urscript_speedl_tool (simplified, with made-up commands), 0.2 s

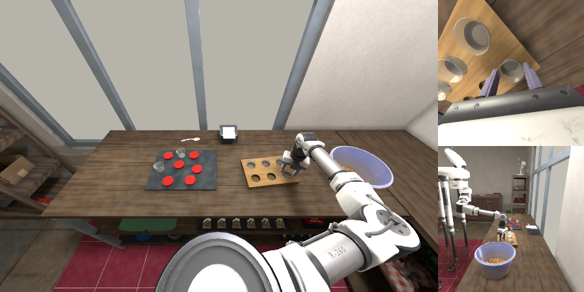R 366 641 445, 0 100 -1, 92 0 -40, 51. Base. Head -1 45. Camera 1456, 0 71 70, 100 0 0

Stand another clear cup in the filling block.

speedl(in_tool([0.000, 0.000, 0.000, 0.00, 0.00, 0.00]), a=5)
rq_move(105)
set_base([0.000, 0.000, 0.00])
set_head([0.00, 0.00])
